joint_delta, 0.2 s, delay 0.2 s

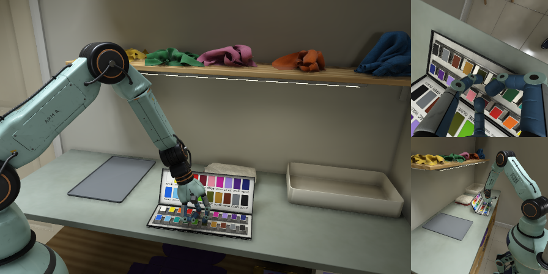R joints 40 40 108 -53 20 -75, 339 -413 851, -3 -41 -91, 7 91 -42, 10, tips 0 -1 146, 16 9 108, -17 9 109. Torso joints 289. Base. Camera -494 -592 1476, 91 20 -36, 22 -98 2

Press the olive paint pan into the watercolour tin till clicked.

R484474532505504510501t500502501i501500500m500500500 B500500500
